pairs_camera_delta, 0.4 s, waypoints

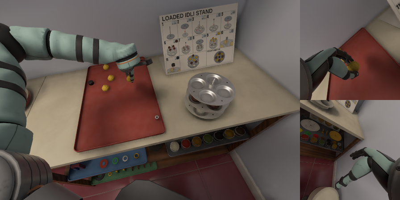R 488 277 289, -1 64 77, 38 -71 59, 81, tips 13 -10 103, 18 89 104, 3 90 105. L -93 -107 597, 7 60 80, 43 70 -57, 28, tips 12 -19 105, 20 -60 105, 6 -60 105. Base. Head 22 41. Camera 507, -8 -61 -79

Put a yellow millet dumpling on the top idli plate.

R: position x=+0 y=+0 z=+0 rotation rx=+0.3 ry=+0.0 rz=-0.1 | L: position x=+100 y=+18 z=-57 rotation rx=-0.1 ry=+2.3 rz=+2.5 grip=-14 thumb thumb_x=+0 thumb_y=-7 thumb_z=-1 index index_x=+0 index_y=+4 index_z=-1 middle middle_x=+0 middle_y=+3 middle_z=-1 | base forward=+0 left=+0 turn_left=+0.0 | head pan=-0.4 tilt=+0.1
